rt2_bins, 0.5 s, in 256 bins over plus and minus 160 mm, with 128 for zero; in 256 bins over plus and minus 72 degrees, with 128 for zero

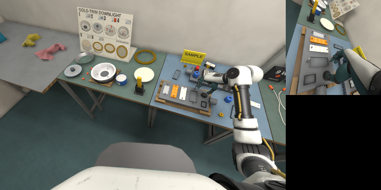R 504 -327 97, 1 -2 -100, 74 67 -1, 44, tips 15 17 124, 24 76 125, 7 76 125, -10 40 66, -21 39 60. Base. Camera 73 0 646, 56 4 -83, 7 -100 0

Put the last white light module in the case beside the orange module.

0 121 30 128 129 129 82 138 128 128 128 128 128 128 128 128 128 128 128 128 128 128 128 128 128 128
